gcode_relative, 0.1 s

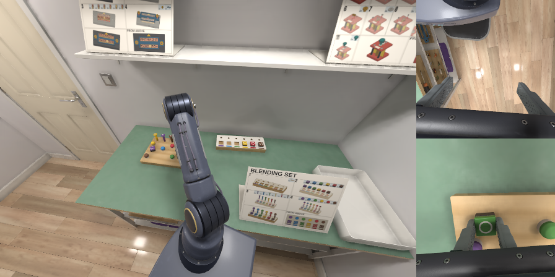R 342 -521 848, 0 0 -100, 95 32 0, 34. L 279 209 1109, 0 0 -100, 0 100 0, 110. Base. Head -67 46. Camera 3 -75 1606, 27 -64 -72, -92 -39 0

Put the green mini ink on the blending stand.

T1 G91 G1 X0.0 Y0.0 Z0.0 A0.0 B0.0 C0.0 S21.8
